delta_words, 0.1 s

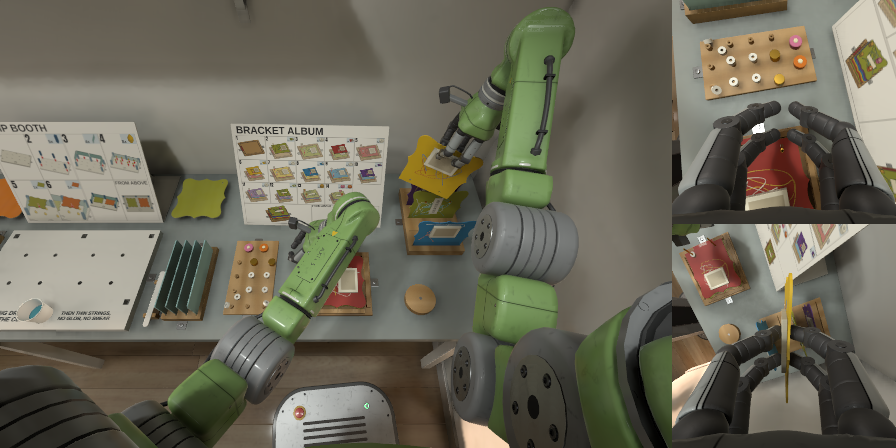R 248 481 492, -20 98 7, 31 0 95, 2, tips 19 -7 146, 18 11 146, -18 9 146, -18 -9 146. L -95 710 371, -53 84 12, 21 0 98, 8, tips 18 12 146, 18 -11 147, -18 -12 146, -18 12 146. Base. Head -5 57. Camera 800, 0 84 54, 100 0 0

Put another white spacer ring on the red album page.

R right 0 close 2t500522487i500471484m500466478r500526485 L up 5 tipaway 0t500500500i500500500m500500500r500500500 B500500500
